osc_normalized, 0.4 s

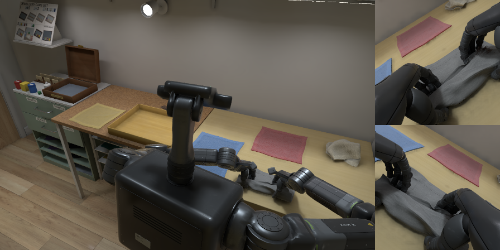R 526 -155 768, -2 26 -97, 96 28 5, 49, tips 15 13 125, 21 77 126, 4 78 125, -12 81 121, -27 81 109. L 508 -43 769, 3 -25 -97, -100 7 -5, 42, tips 15 -19 124, 21 -75 125, 4 -77 125, -13 -74 121, -27 -76 109. Base. Camera -337 -272 1602, 71 46 -54, 54 -84 -1

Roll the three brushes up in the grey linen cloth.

[-0.032, -0.005, -0.002, 0.006, -0.013, -0.001, 0.37, 0.000, 0.116, -0.013, 0.000, -0.026, -0.008, -0.001, -0.004, -0.006, -0.003, -0.029, 0.000, 0.001, -0.021, 0.001, -0.033, 0.003, 0.000, -0.006, -0.022, 0.001, 0.51, -0.001, -0.019, -0.003, 0.000, 0.020, -0.004, 0.000, 0.025, -0.006, 0.000, 0.019, 0.000, -0.001, 0.021, 0.000, 0.000, 0.000, 0.000]
